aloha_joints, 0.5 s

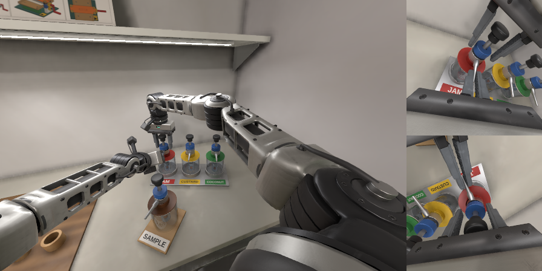R joints 96 33 -103 43 -79 87 -114, 597 -341 1024, 0 0 -100, 84 55 0, 53. L joints 83 -22 -110 40 -84 17 26, 556 -291 998, 42 -73 -54, -69 -64 33, 6. Torso joints 470. Base. Head -48 29. Camera 101 -67 1370, 59 -65 -48, -74 -67 0
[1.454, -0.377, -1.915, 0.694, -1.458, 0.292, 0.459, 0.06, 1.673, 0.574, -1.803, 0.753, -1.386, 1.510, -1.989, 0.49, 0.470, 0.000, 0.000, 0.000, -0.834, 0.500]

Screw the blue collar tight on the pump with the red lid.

[1.455, -0.378, -1.916, 0.693, -1.459, 0.293, 0.461, 0.00, 1.673, 0.575, -1.800, 0.751, -1.384, 1.513, -1.993, 0.28, 0.470, 0.000, 0.000, 0.000, -0.833, 0.500]
